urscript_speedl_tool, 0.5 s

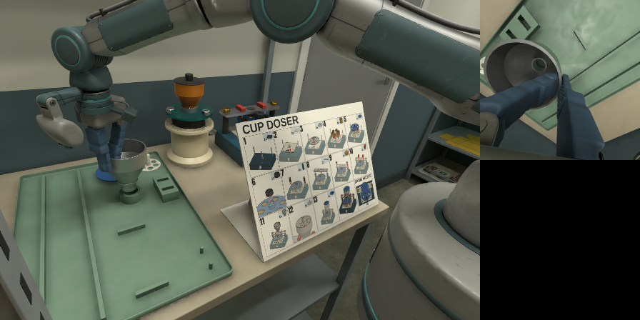R -275 346 528, 0 100 0, -42 0 -91, 4. Base. Camera 483, 4 50 86, 100 -8 0

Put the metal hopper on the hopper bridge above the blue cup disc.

speedl(in_tool([-0.001, -0.001, -0.024, 0.00, 0.00, 0.00]), a=5)
rq_move(254)
set_base([0.000, 0.000, 0.000])
